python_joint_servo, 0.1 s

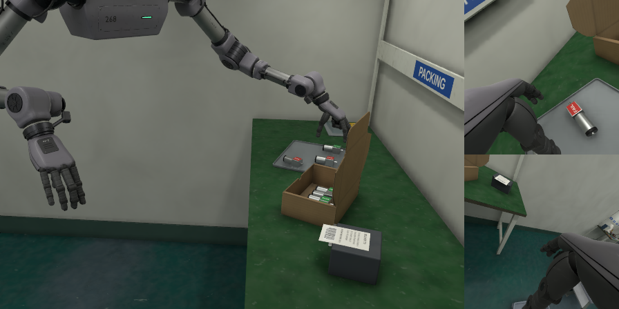R joints -33 37 130 14 -57 27, 335 -364 977, 0 0 -100, 100 0 0, 96, tips 15 -12 123, 26 105 124, 5 106 125, -16 106 122, -40 102 103. L joints -1 44 73 38 -41 13, 444 627 898, 0 -1 -100, -94 -35 0, 90, tips 15 6 124, 25 -99 125, 5 -99 125, -11 -40 66, -27 -38 59. Torso joints 599. Base. Camera 1191 -690 1434, -64 66 -39, 71 70 2
right.servo_j([-0.571, 0.645, 2.273, 0.251, -1.002, 0.479])
right.gripper.move(0.096)
right.move_thumb(0.015, -0.012, 0.123)
right.move_index(0.026, 0.105, 0.124)
right.move_middle(0.005, 0.106, 0.125)
right.move_ring(-0.016, 0.106, 0.122)
right.move_little(-0.040, 0.102, 0.103)
left.servo_j([-0.015, 0.769, 1.278, 0.662, -0.714, 0.226])
left.gripper.move(0.090)
left.move_thumb(0.015, 0.006, 0.124)
left.move_index(0.025, -0.099, 0.125)
left.move_middle(0.005, -0.099, 0.125)
left.move_ring(-0.011, -0.040, 0.066)
left.move_little(-0.027, -0.038, 0.059)
torso.move(0.599)
base.move(0.000, 0.000, 0.000)

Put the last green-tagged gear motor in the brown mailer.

right.servo_j([-0.569, 0.641, 2.273, 0.249, -1.006, 0.475])
left.servo_j([0.011, 0.826, 1.107, 0.855, -0.626, 0.042])
